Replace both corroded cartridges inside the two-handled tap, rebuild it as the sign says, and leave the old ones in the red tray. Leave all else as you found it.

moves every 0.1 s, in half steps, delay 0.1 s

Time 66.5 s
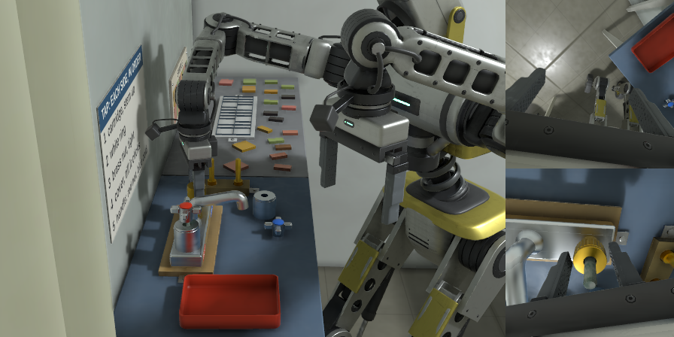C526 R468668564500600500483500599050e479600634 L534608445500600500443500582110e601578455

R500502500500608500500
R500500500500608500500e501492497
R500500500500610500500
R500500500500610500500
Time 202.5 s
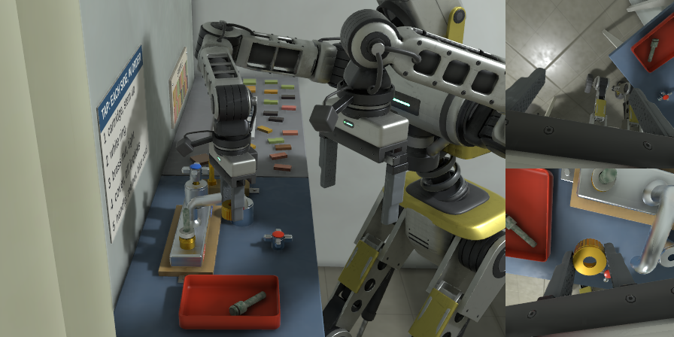C526 R489658522500600501464499593039e479595593 L534608445500600500443500582110e601578455

R509592499497552499500e495540491
R504584500499548498500e497538490
R502564499500530500500e499528491
R500542500
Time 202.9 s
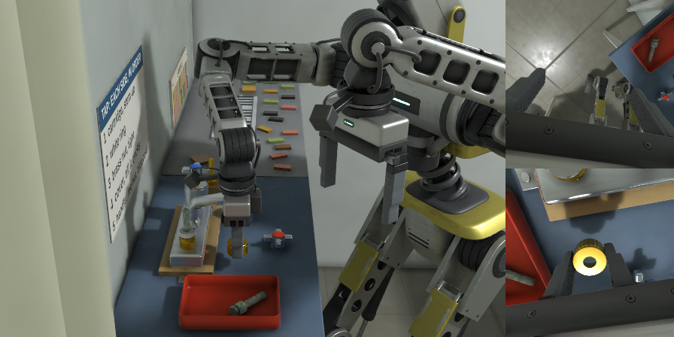C526 R491677522501600500500500600039e478603590 L534607445500600500443500582110e601578455

R500528500500502500500
R500518500
R500508500
hold
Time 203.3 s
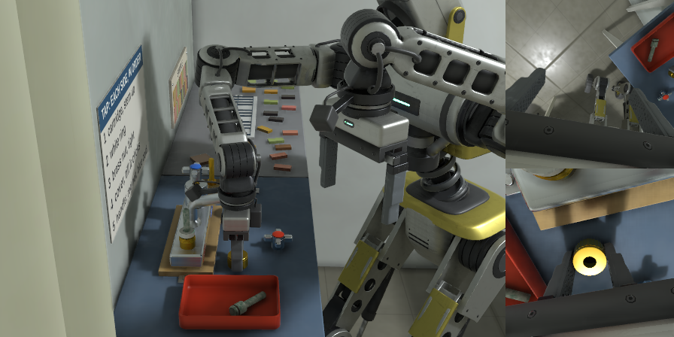C526 R491683522500600500502500600039e478607589 L534608445500600500443500582110e601578455

hold
R500504500500500500520
hold
hold
hold
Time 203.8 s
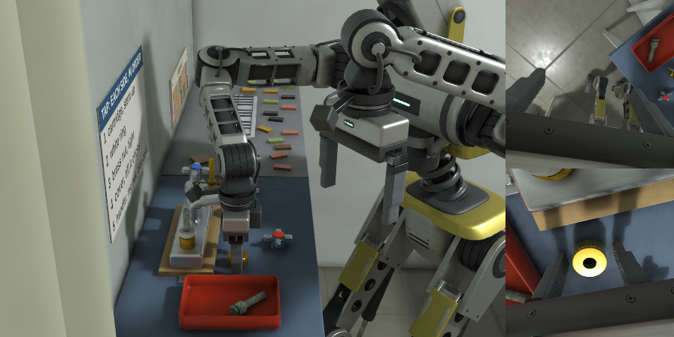C526 R491684522501600500502500600059e478607589 L534608445500600500443500582110e601578455

R500498500
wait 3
R500472500
R498444501500500500489
R496422500
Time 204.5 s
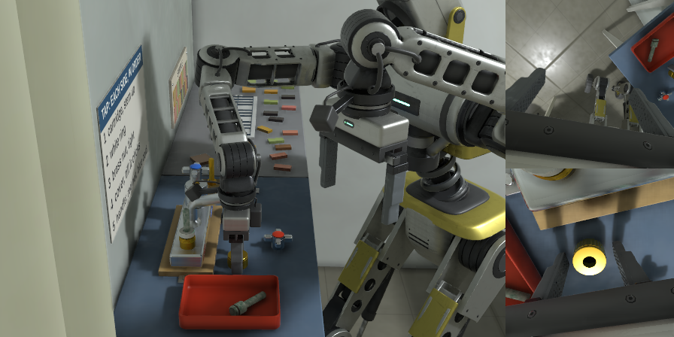C526 R491681522500600500502500600059e478606590 L534608445500600500443500582110e601578455

R488412500
R477410500
R459416501
R438432501
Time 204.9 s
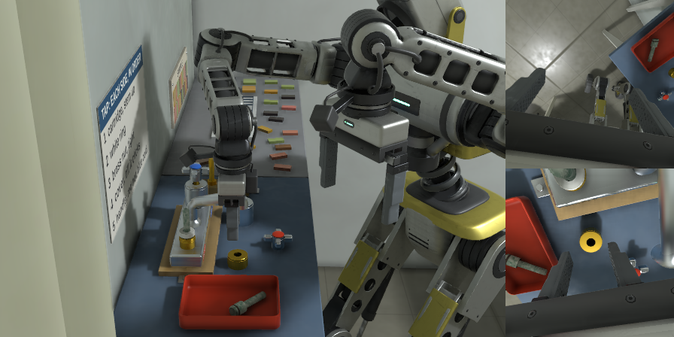C526 R488663522500600500502500600048e479597592 L534608445500600500443500582110e601578455

R422454501
R418490501
R427526501
R456560500
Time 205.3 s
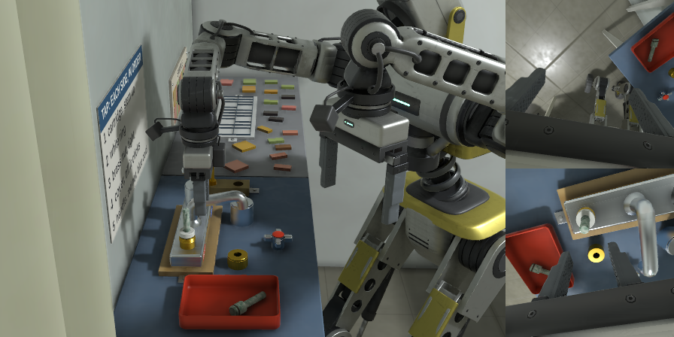C526 R473652522501600500502500600048e479595594 L534608445500600500443500582110e601578455

R486574499e496528498
R500556500
R502528499
hold
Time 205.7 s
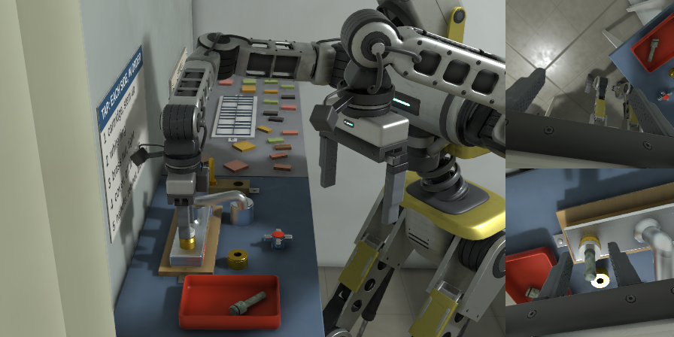C526 R467665522501600500502500600048e478601592 L534608445500600500443500582110e601578455

R500502500
R500500500500500500475
hold
hold
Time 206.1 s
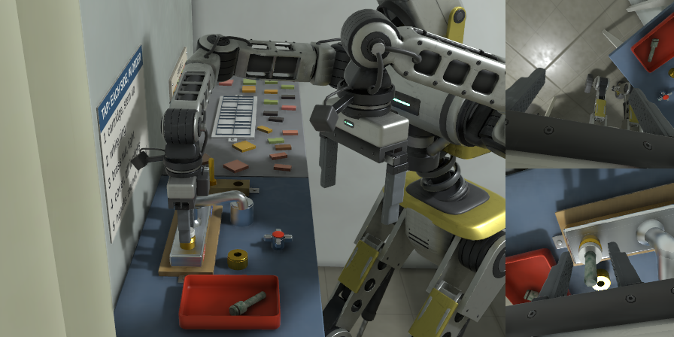C526 R467667522500600500502500600039e478602592 L534608445500600500443500582110e601578455

hold
hold
R500500500500500500492
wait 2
R500472500
R500444500
R501424502
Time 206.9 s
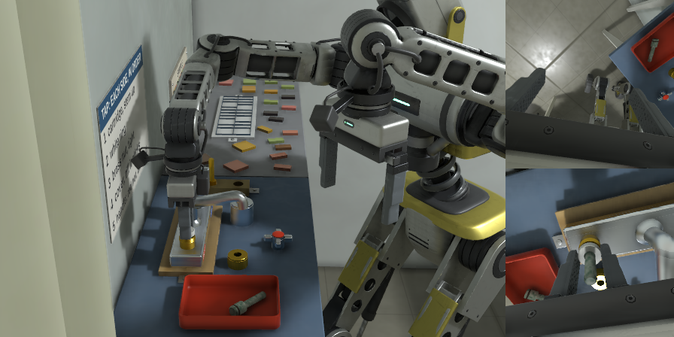C526 R467664522501600500502500600029e478601592 L534608445500600500443500582110e601578455

R503418501
R515412498
R535412493
R568442491
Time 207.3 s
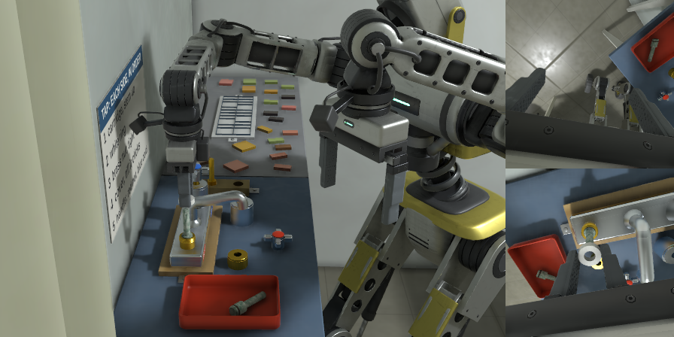C526 R468647522501600500502500600029e479593593 L534608445500600500443500582110e601578455

R594480487e511474491
R603518487
R599542487500500500500
R584568489
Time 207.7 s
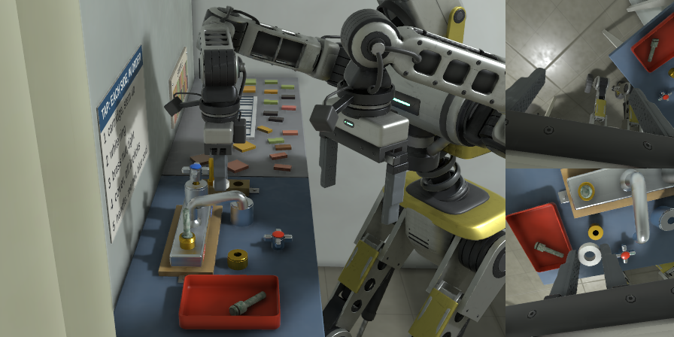C526 R487641519500600500502500600029e482587591 L534608445500600500443500582110e601578455

R566586490
R547600494
R530606496e497544479
R517604497e498544480
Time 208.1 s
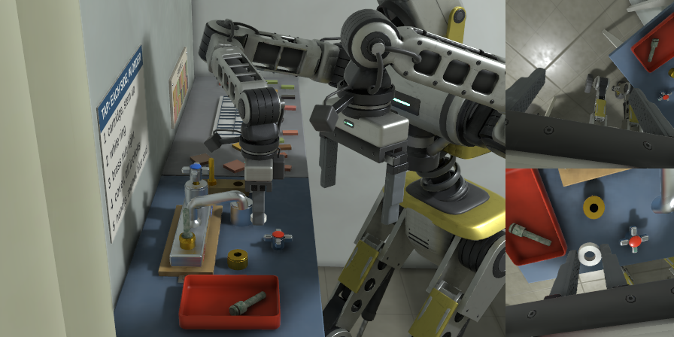C526 R502659517500600500502500600029e482594585 L534608445500600500443500582110e601578455

R509596499e498544485
R504572500
R502546499
R499528498
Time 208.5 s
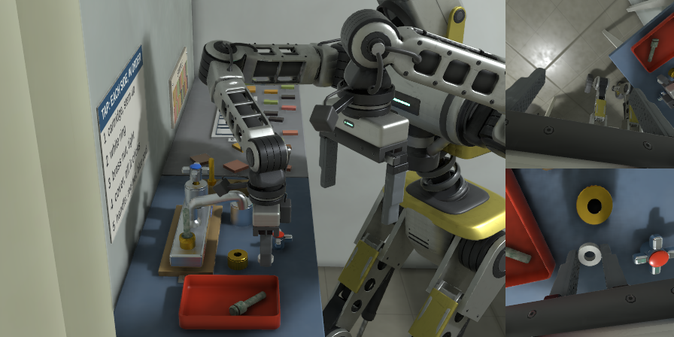C526 R505679517500600500502500600029e481603582 L534608445500600500443500582110e601578455

R498518501
R498508501
hold
hold
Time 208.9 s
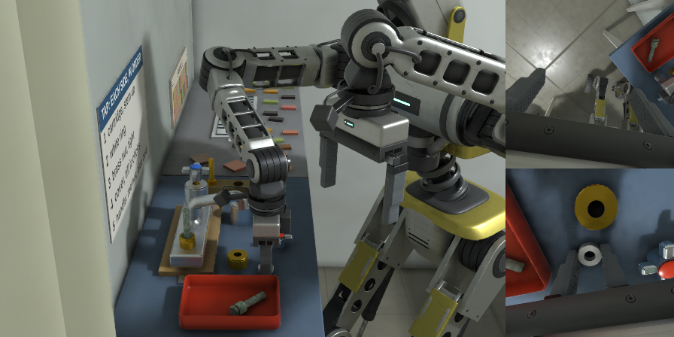C526 R505683517500600500502500600029e481605581 L534608445500600500443500582110e601578455

R500502500500500500519
hold
hold
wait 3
R500486500
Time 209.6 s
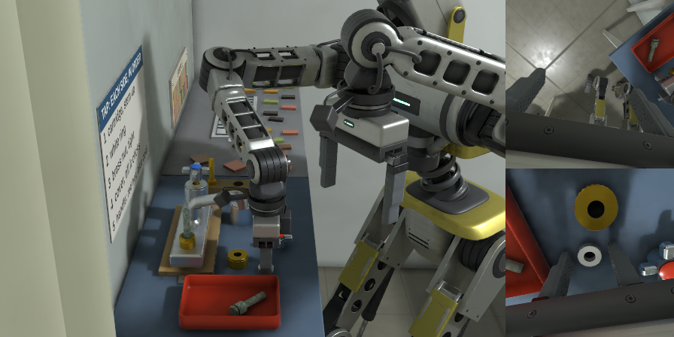C526 R505683517500600500502500600048e481605581 L534608445500600500443500582110e601578455

R498468501
R494438501
R487414501500500500487
R470406504
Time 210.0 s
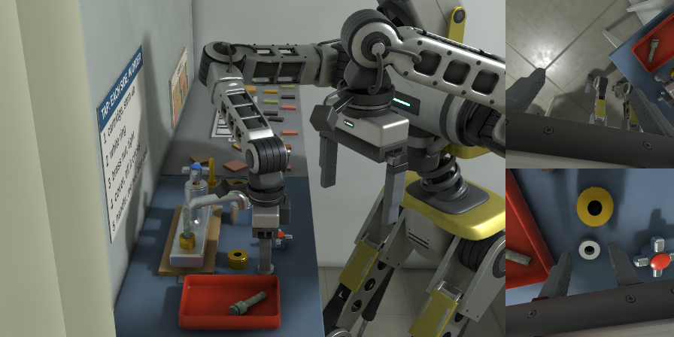C526 R504676517500600500502500600048e481602583 L534608445500600500443500582110e601578455

R453412506
R434428510
R416444511
R406462513
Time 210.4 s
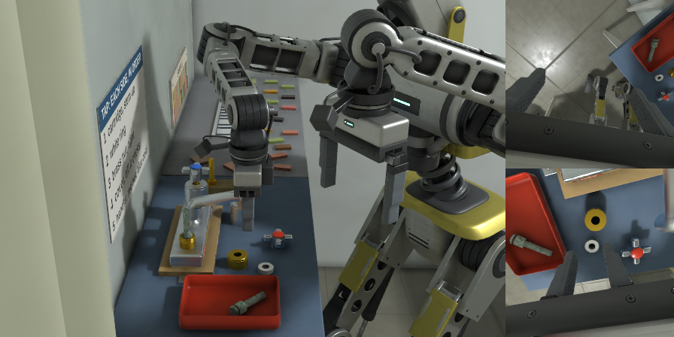C526 R494657518500600499502501600035e480594589 L534608445500600500443500582110e601578455

R401480513
R406506513
R418528510
R453544506e496518498
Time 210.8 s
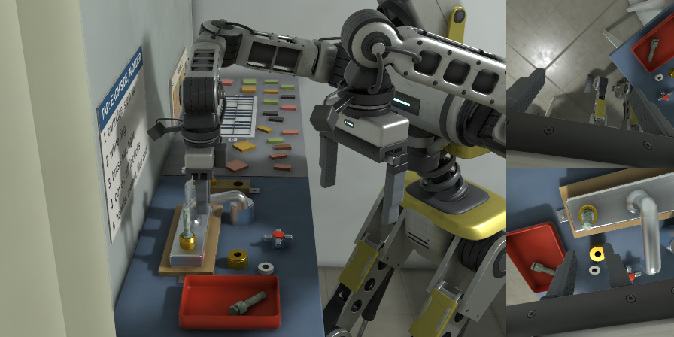C526 R473653521500600499502501600035e479595593 L534608445500600500443500582110e601578455

R485548502
R500536500
R502520499
R500508500
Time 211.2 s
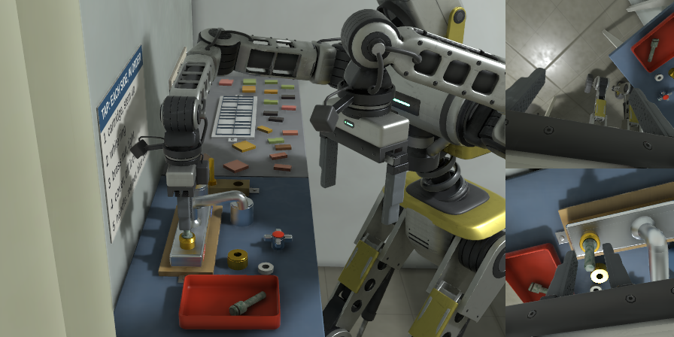C526 R467662522500600500502500600035e478599593 L534608445500600500443500582110e601578455

hold
hold
R500500500500500500466
hold
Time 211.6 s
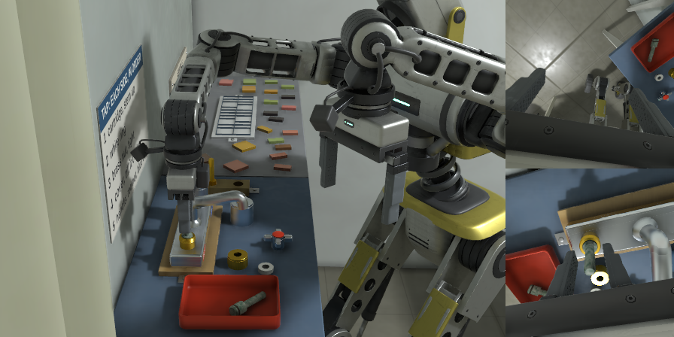C526 R467663522500600500502500600035e478599593 L534608445500600500443500582110e601578455

hold
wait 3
R502488499
R502474499
R502454499
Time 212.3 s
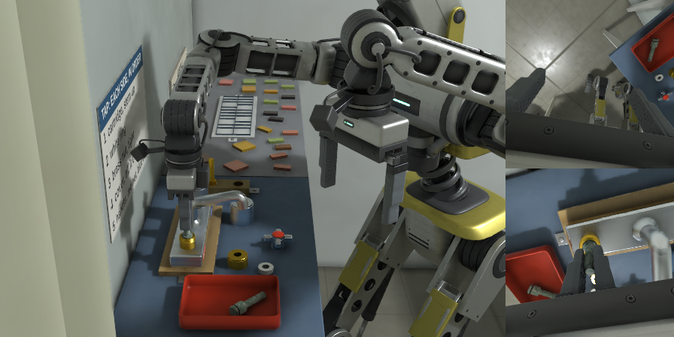C526 R467662522500600500502500600012e478599593 L534608445500600500443500582110e601578455

R501438497500500500500
R508418486
R518412471
R532436444
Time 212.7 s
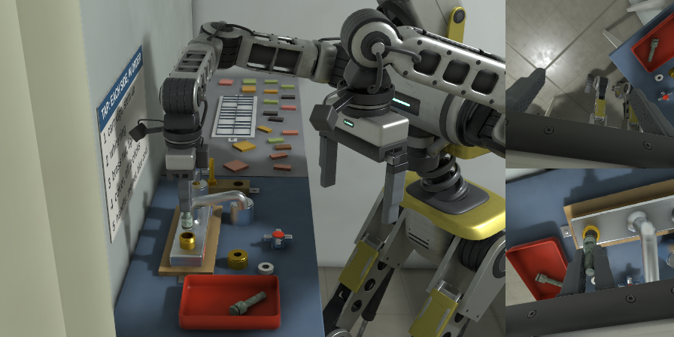C526 R468650521500600500502500600012e480594592 L534607445500600500443500582110e601578455

R548464419
R555498408
R553526412
R543560427
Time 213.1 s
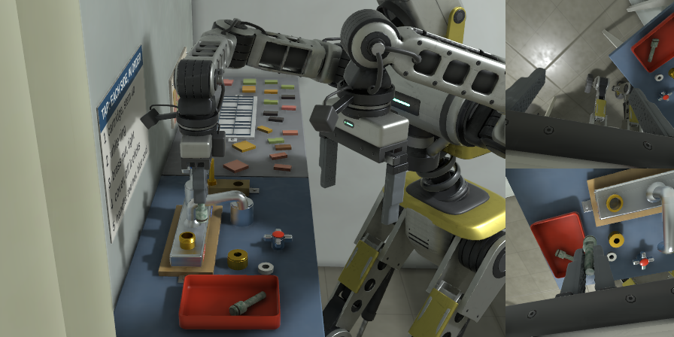C526 R477641505500600500502500600012e487591576 L534608445500600500443500582110e601578455

R533582446
R519584468
R506568487
R501538497
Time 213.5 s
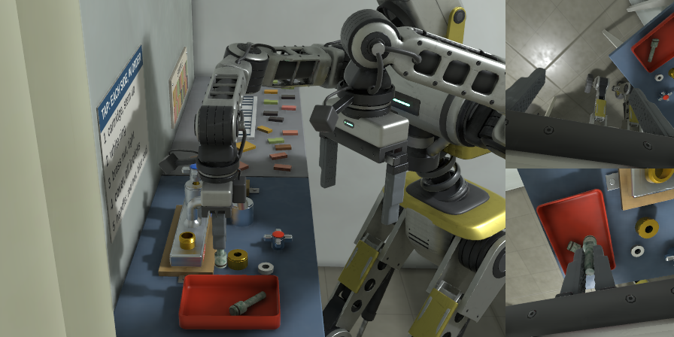C526 R485656492500600500502500600012e493600564 L534608445500600500443500582110e601578455

R500512500
hold
hold
R500532500
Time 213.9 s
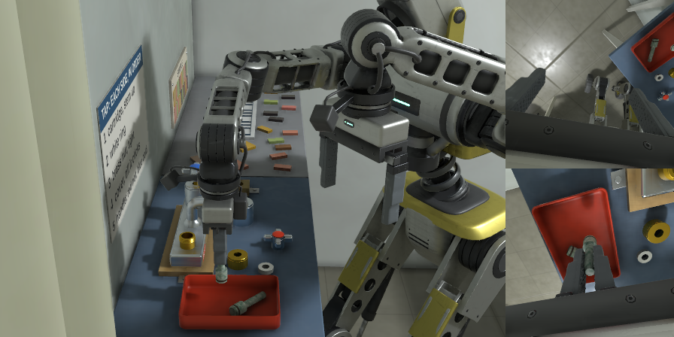C526 R485661492500600500502500600012e493602563 L534608445500600500443500582110e601578455

R500560500
R500554500
R500530500e501506502
R501512502
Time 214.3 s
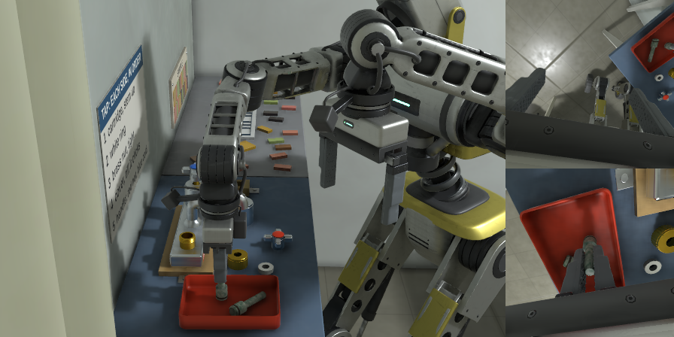C526 R485671492500600500502500600012e493607563 L534608445500600500443500582110e601578455

hold
R500502500
hold
R500504500500500500523
hold
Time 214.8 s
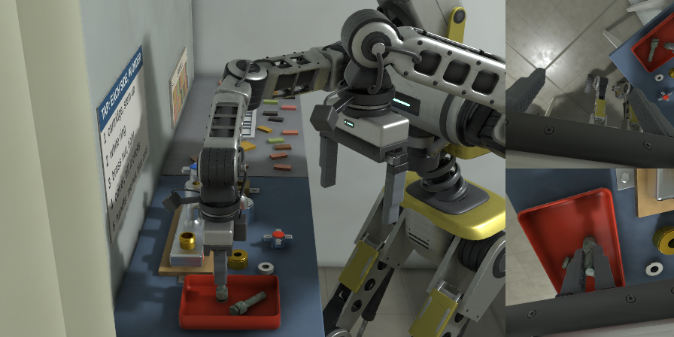C526 R485672492500600500502500600012e493607563 L534608445500600500443500582110e601578455

hold
R500498500
hold
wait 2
R500480500
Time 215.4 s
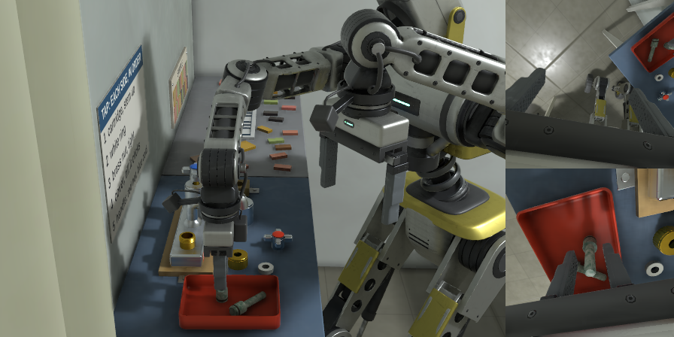C526 R485672492500600500502500600035e493607563 L534608445500600500443500582110e601578455

R500460500
R500446500
R500438504
R497430527
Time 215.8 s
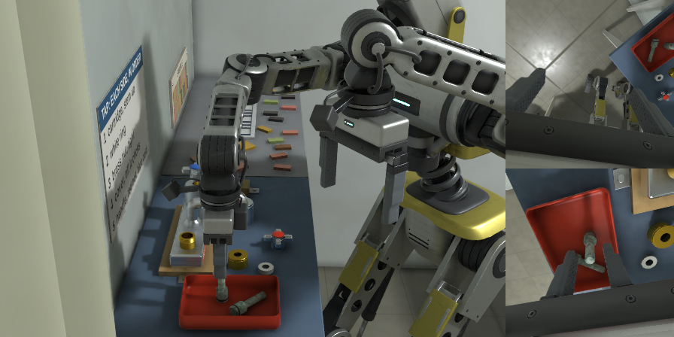C526 R485665492500600500502500600035e493603563 L534608445500600500443500582110e601578455

R494430554
R490444582
R490462598
R489476605
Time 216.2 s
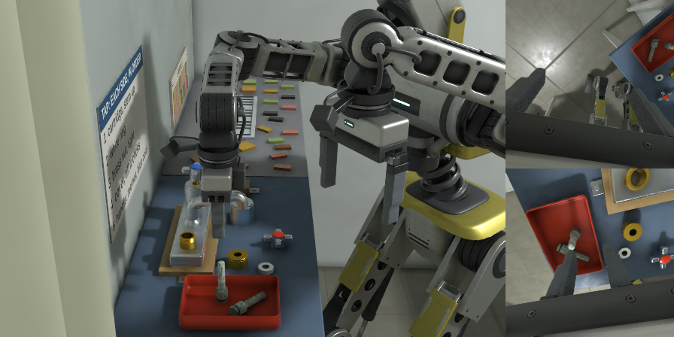C526 R484651503500600500502500600035e487594575 L534608445500600500443500582110e601578455

R488484606
R487488609
R488492611e483492607
R488496611e491496609
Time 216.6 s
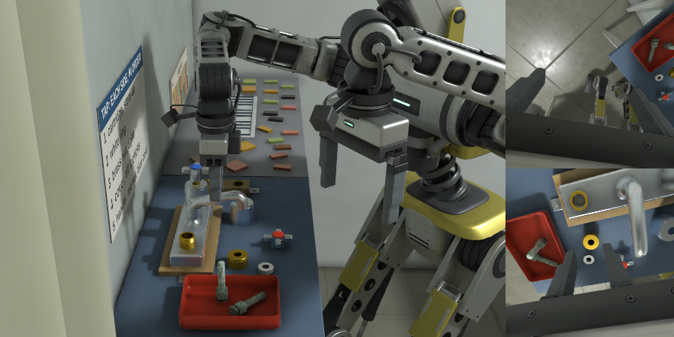C526 R481646527500600499502501600035e479590599 L534608445500600500443500582110e601578455

R488500611e498504608
R487502609
R487502609
R488504611
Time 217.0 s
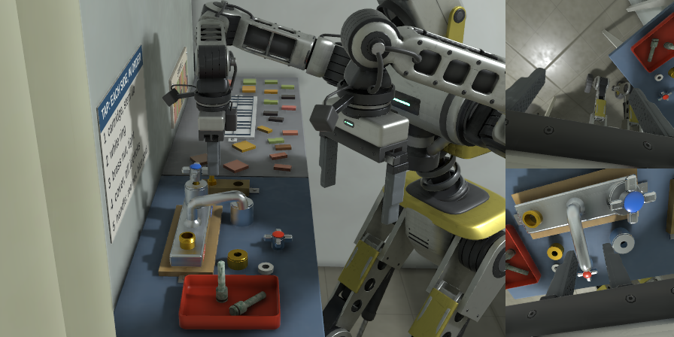C526 R479645551500600499502501600035e478591623 L534608445500600500443500582110e601578455

R488506611
R489510608
R489514608
R488524606
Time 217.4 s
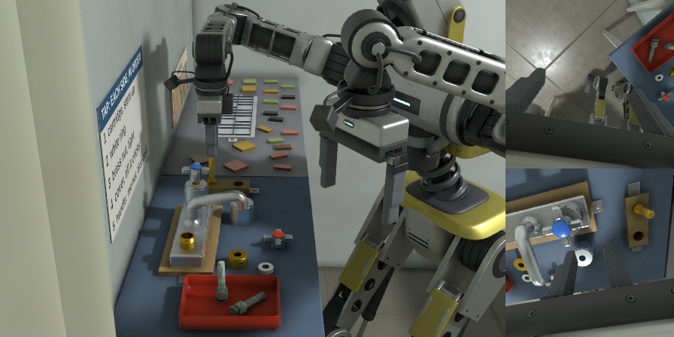C526 R476647575500600499502501600035e485597647 L534608445500600500443500582110e601578455

R490532598
R492542574
R494546545
R498530520
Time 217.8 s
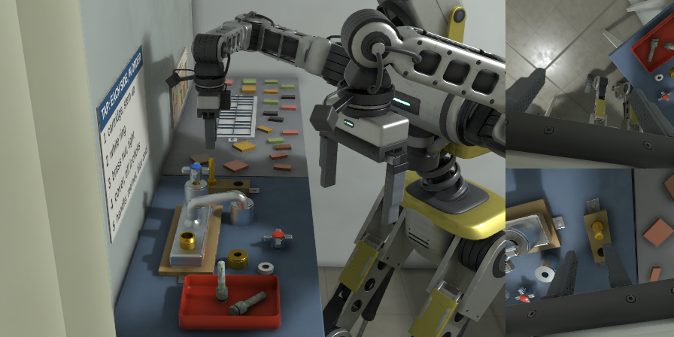C526 R474654596500600499501501600035e496607664 L534608445500600500443500582110e601578455

hold
R500500500
hold
R499506498
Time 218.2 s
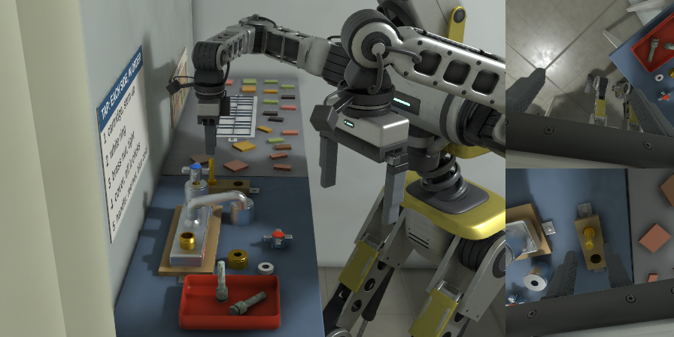C526 R474657598500600500501500600035e498608666 L534608445500600500443500582110e601578455

R499532498
R501558497
R502564499
R500556500
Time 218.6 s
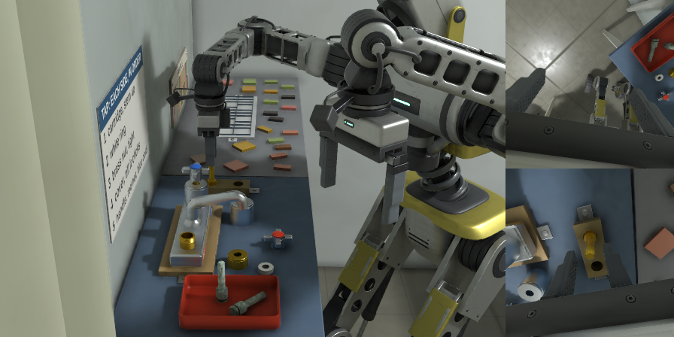C526 R474666598500600500502500600035e498609666 L534608445500600500443500582110e601578455

R500532500
hold
R500500500
hold
R500500500500500500466
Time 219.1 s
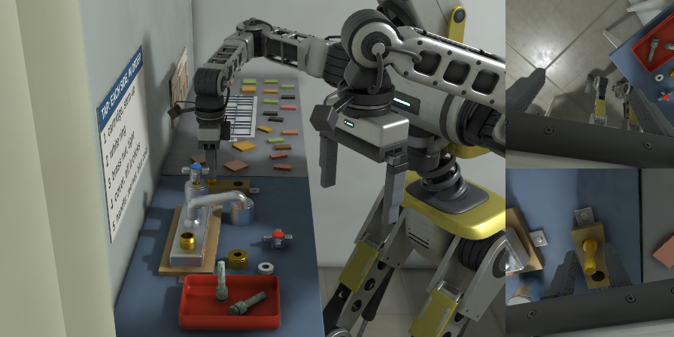C526 R474672598500600500502500600035e497610666 L534608445500600500443500582110e601578455

hold
hold
hold
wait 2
R500468500
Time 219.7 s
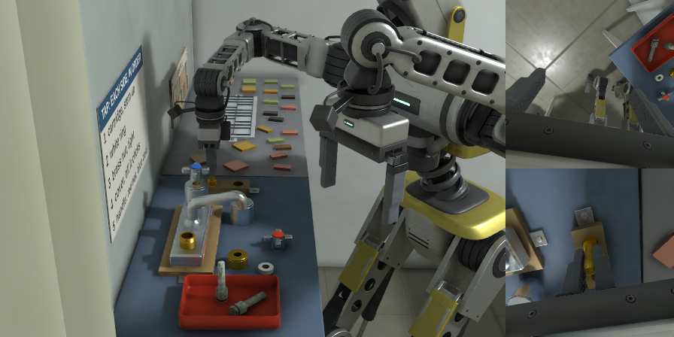C526 R474672598500600500502500600012e497610666 L534608445500600500443500582110e601578455

R500436500
R499412494
R497404483e485472481
R497404463e471460466
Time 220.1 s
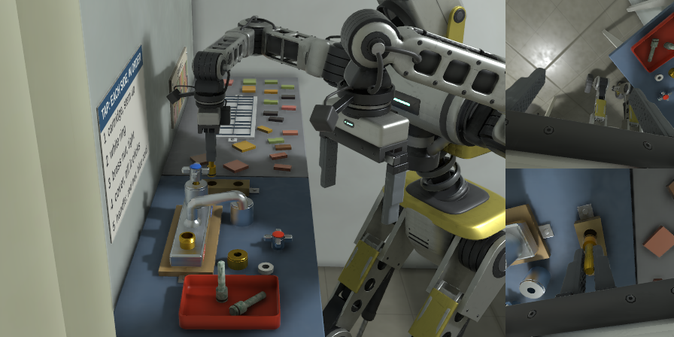C526 R474660597500600500502500600012e497609666 L534608445500600500443500582110e601578455

R495410443e460452447
R494426425e456448431
R492440410e456446419
R491458401e460450410
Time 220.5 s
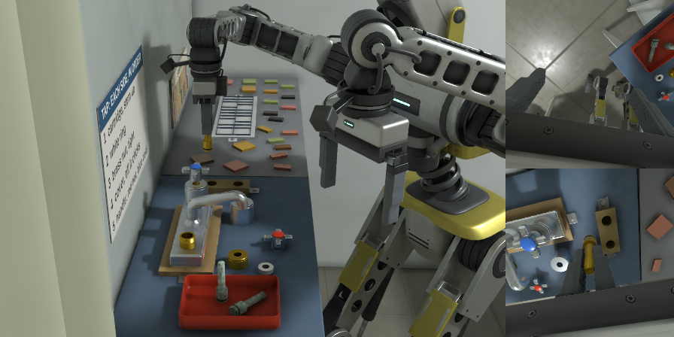C526 R473640586500600500501500600012e489598655 L534608445500600500443500582110e601578455

R492470394
R491482392
R491490392
R491498392
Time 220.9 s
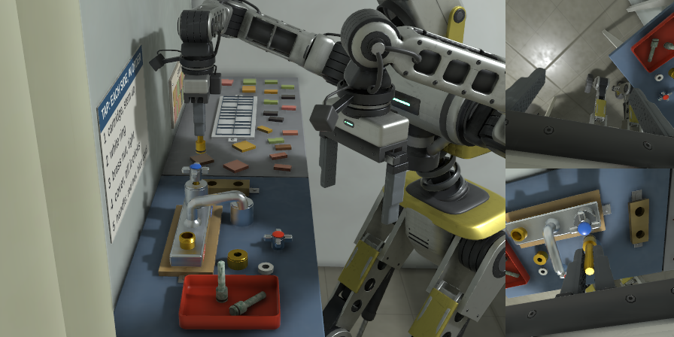C526 R471633563501600500501500600012e481589633 L534608445500600500443500582110e601578455

R490506390
R491518392e498494397
R491530397e505500400
R492552410
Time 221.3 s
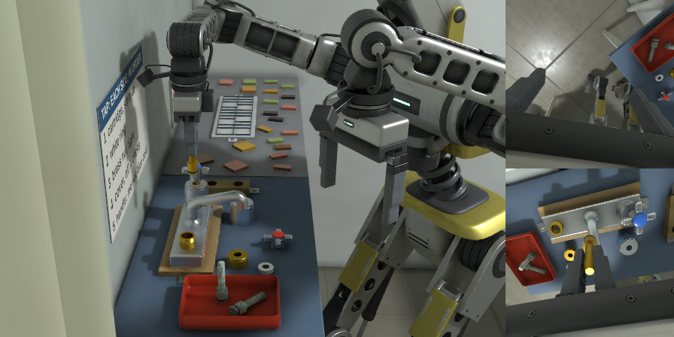C526 R469634539501600500502500600012e479586610 L534608445500600500443500582110e601578455

R492572426
R492574454
R495566480
R498540497
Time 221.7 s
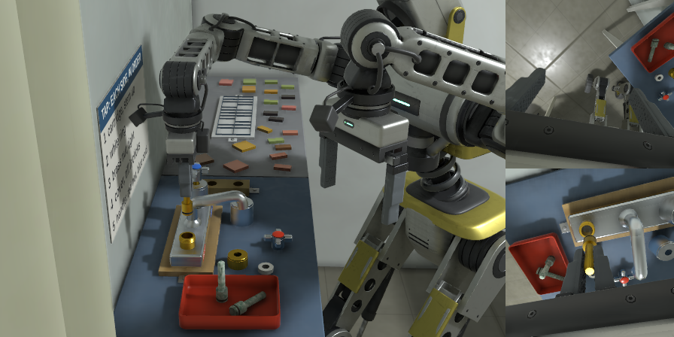C526 R468647523501600500502500600012e480592593 L534608445500600500443500582110e601578455

hold
R498500501
hold
R498502501
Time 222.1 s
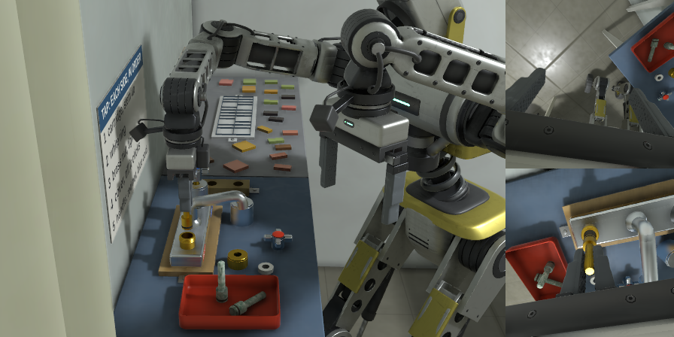C526 R467653522500600500502500600012e479594593 L534608445500600500443500582110e601578455

R500510500
R500518500
R500524500
R500524500
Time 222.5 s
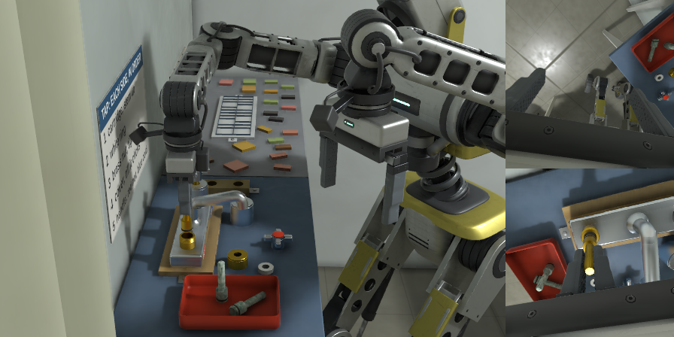C526 R467655522500600500502500600012e479596593 L534608445500600500443500582110e601578455

R500526500
R499530503
R500532500
R500534500
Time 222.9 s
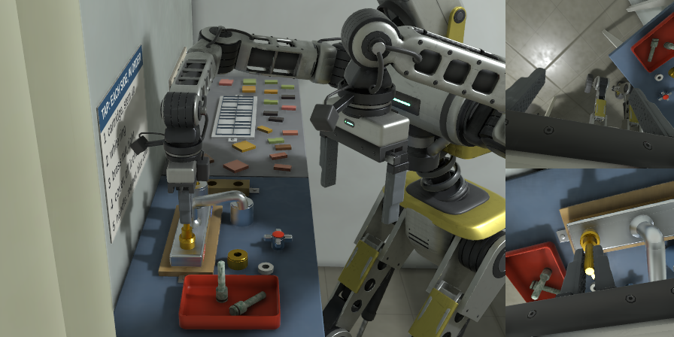C526 R467660522500600500502500600012e478598593 L534607445500600500443500582110e601578455

R500532500
R500530500
hold
R500530500
